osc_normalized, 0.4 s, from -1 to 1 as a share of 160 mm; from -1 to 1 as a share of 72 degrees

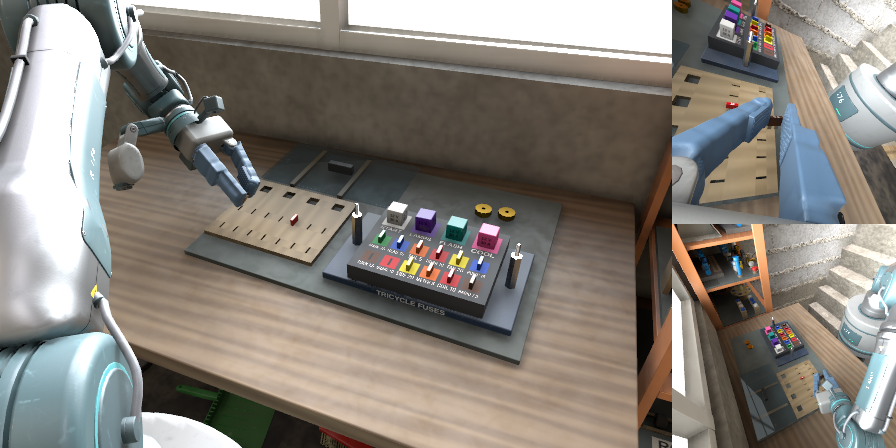R 521 207 98, -30 -84 -45, -95 25 17, 16. Base. Camera -29 -254 559, 71 37 -60, 44 -90 -4

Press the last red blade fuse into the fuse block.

[-0.012, -0.008, -0.243, -0.048, 0.007, -0.065, 0.69, 0.000, 0.000, 0.000]
